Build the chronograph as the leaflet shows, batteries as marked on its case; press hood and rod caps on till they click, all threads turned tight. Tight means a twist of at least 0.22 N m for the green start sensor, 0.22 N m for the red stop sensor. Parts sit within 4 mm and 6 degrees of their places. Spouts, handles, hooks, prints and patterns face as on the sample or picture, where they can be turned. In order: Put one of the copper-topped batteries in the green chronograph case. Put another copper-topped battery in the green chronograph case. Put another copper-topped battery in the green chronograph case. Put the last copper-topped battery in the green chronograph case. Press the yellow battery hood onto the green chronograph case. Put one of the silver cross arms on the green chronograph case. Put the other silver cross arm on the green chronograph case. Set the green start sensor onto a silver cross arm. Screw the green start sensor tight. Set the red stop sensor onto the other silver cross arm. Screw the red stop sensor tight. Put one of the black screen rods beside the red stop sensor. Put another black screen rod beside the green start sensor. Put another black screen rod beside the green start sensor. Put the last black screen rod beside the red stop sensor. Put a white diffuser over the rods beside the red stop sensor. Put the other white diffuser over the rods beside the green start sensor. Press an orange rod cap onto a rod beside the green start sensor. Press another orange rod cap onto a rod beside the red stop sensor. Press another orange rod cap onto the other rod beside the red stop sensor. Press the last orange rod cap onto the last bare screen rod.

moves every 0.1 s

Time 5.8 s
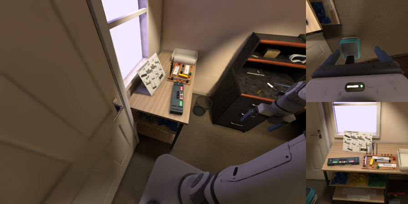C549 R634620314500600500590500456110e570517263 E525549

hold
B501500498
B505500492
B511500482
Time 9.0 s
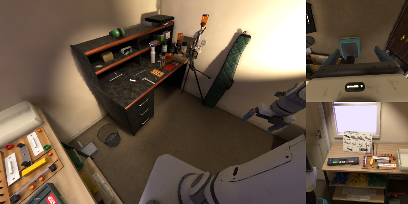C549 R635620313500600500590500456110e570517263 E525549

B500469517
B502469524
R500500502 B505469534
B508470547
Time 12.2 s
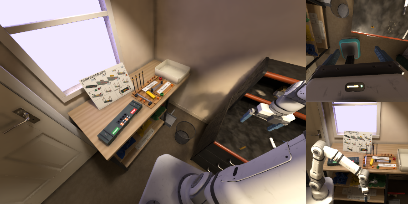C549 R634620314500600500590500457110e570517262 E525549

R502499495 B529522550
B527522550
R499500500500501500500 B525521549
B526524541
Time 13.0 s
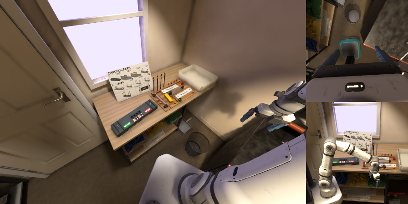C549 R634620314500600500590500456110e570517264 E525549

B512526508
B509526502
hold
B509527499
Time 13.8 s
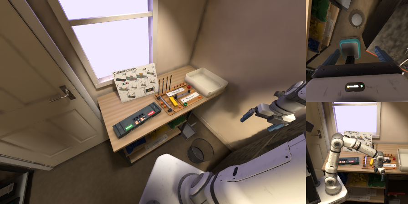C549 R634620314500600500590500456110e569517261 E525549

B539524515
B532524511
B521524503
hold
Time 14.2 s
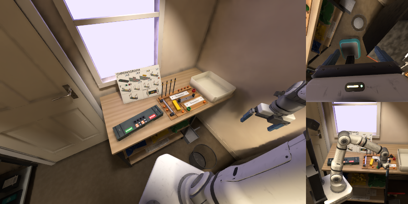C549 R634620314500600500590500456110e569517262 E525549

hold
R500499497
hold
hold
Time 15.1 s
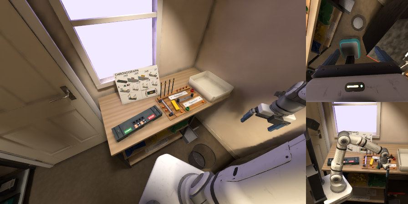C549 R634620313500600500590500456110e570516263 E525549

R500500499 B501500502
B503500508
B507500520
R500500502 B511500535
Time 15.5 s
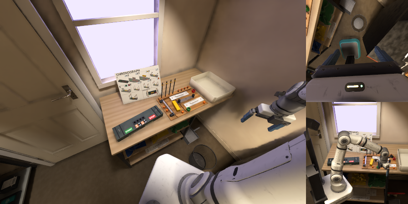C549 R634620313500600500590500456110e570516262 E525549

B515500548
R499500501 B518501559
B521501569
B524502578
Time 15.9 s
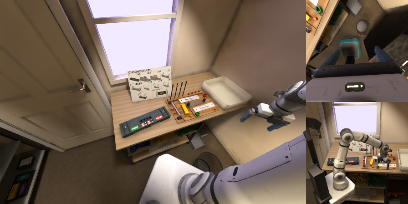C549 R634620314500600500590500456110e570517261 E525549

B526503586
R499500501 B527504591
B527504593
B527506595
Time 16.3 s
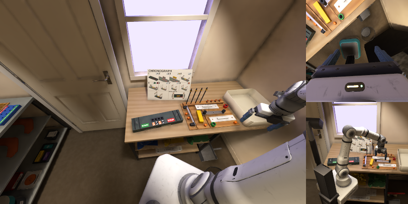C549 R634620314500600500590500456110e570517261 E525549

B528509589
B526508585
B524509581
B524513566
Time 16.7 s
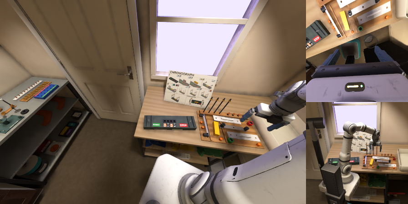C549 R634620314500600501590500456110e569517265 E525549

B519513557
R501500499 B514512548
B511516530
B507518518
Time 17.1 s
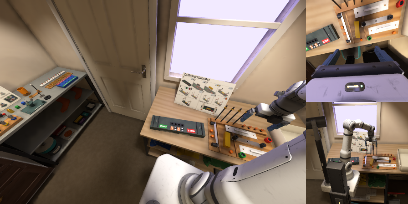C549 R634620314500600500590500456110e570516262 E525549

R500500500 B502517512
R501499496 B499518505
hold
R499500501
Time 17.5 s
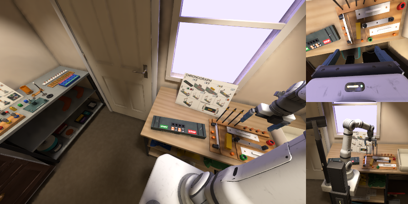C549 R634620314500600500590500456110e570516263 E525549

hold
hold
hold
hold
hold
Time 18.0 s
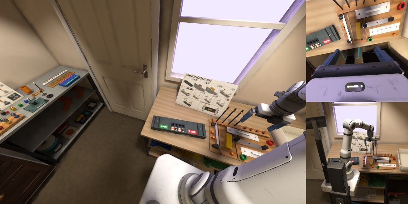C549 R634620314500600500590500456110e570516263 E525549

B500500500 E497500
E480502
E450505
E415508
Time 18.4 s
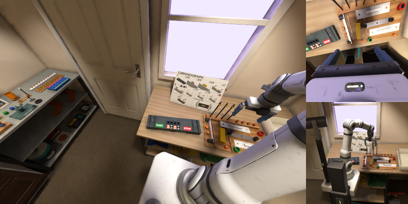C549 R624620329500600500594500467110e566516271 E519550

E387511
E372512
E374512
E391510
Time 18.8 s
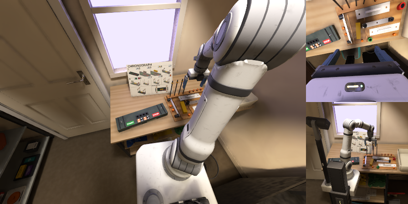C552 R558619379500600500598500519110e537515300 E489553

E424507
hold
hold
hold
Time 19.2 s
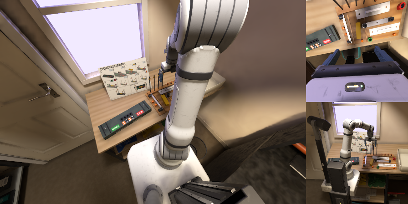C553 R528618387500600500593500538110e523515306 E477554

hold
hold
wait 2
R501505505502499501460
R502511512504497503460
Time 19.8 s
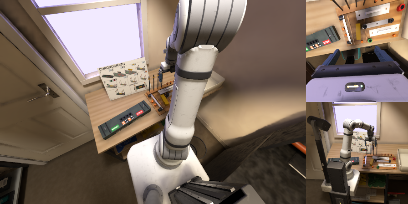C553 R527620389499600502592500539110e523515307 E477554

R505520523507495506460
R507528532510493508460
R508534537512492509460
R508536539513491509460
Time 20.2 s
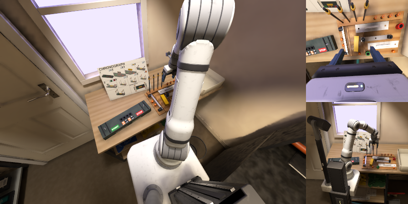C553 R530630401488598514588504548082e526519317 E477554

R508536540514491509460
R508535541514491510460
R508535541514491510463
R509535541514491510500
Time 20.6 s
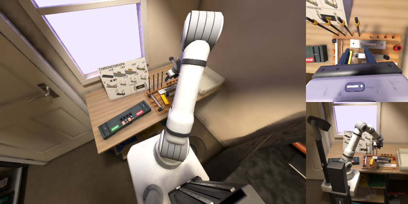C553 R534648420470590531579505562041e534529334 E477554

R508535540514491510500
R508535539514491510500
R508533538514491510500
R507530535513492509500
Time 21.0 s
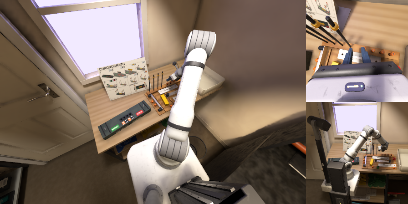C553 R538662436453577542569503572027e544546351 E477554

R505526526510494507500
R503522516507496504500
R501516508504498502500
R500511503
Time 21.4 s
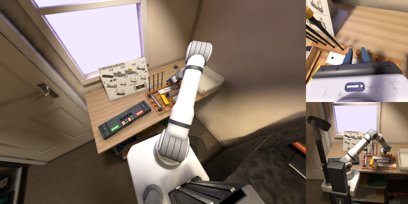C553 R539671442446571546565500576027e549558359 E477554

R500507501
R500504500
hold
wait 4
R500505499
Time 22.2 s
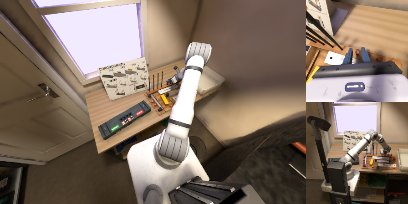C553 R539673443446571546565500576027e550560359 E477554

R501511498
R501515499
R500515499
R500513499
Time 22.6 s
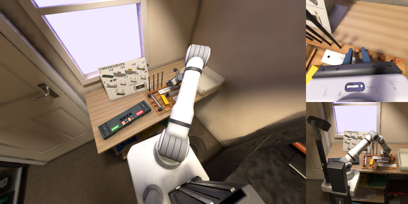C553 R539678442446571546565500576027e550564361 E477554

R500510500
R500506500
hold
hold
R500499500500500500474
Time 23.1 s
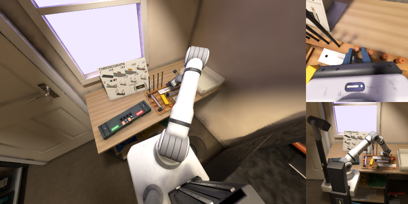C553 R539681442446571546565500576027e551566362 E477554

hold
hold
hold
hold
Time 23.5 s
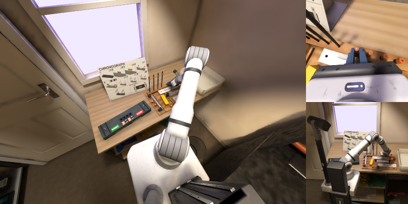C553 R539681442446571546565500576013e551566362 E477554

hold
R500498500
R500492500
R500483499
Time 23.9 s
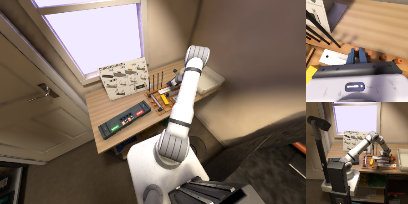C553 R539679442446571546565500576012e551565362 E477554

R499473496500499498500
R497467491500498497500
R491472479499496493500
R486481467498493488500
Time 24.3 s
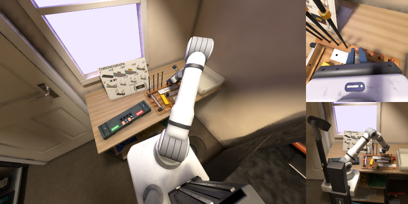C553 R536667436450575543562496579013e547553356 E477554

R483486460498492485500
R482487456498491484500
R482488455498490484500
R481488456498490484500
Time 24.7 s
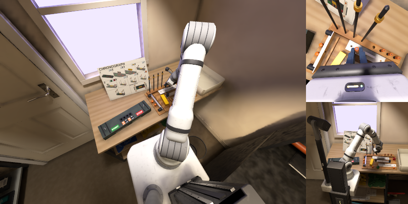C553 R529662420462585536550486585013e537538344 E477554

R478491460498491483500
R474494465497491483500
R469500472497491484500
R465504479498491484500
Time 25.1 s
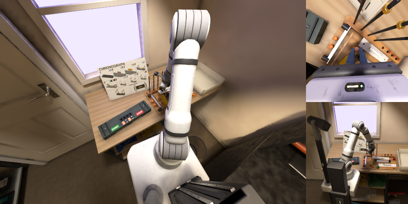C553 R516660403482594528532478592013e525528335 E477554

R465507485498492486500
R466508490498493488500
R468509492498493488500
R468508492499493488500
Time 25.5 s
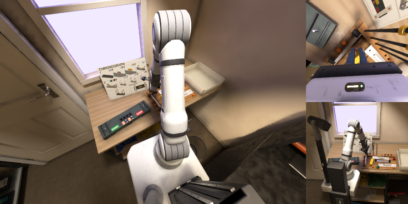C553 R503663399496597525518476595013e512529334 E477554

R467507492499493488500
R464508492499493487500
R460510491498492485500
R456510490498491484500
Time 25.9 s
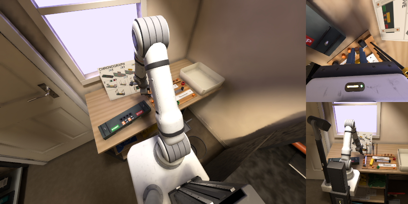C553 R485667395515596523500477597013e498532335 E477554

R456510489499491483500
R456510489499491484500
R456510490498491484500
R456510490498491484500
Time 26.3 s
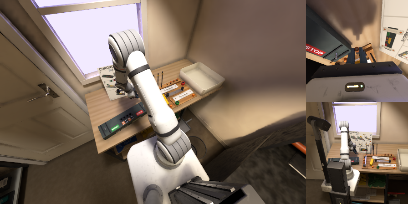C553 R468671392533591524483481597013e479540335 E477554

R455510490498491484500
R455509490498491484500
R455509490498491484500
R456509491498491485500
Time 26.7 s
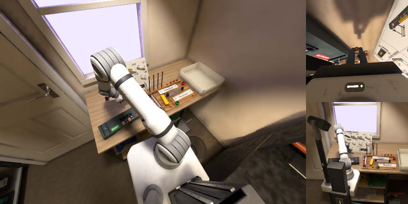C553 R446676387553580527465491593013e460554333 E477554

R458508491499492485500
R466510492499493488500
R476513495499495491500
R487513498499497495500
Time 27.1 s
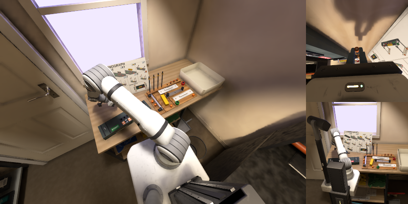C553 R433681385563571531456500590013e447568330 E477554

R495512499
R499508499
R500505500
hold
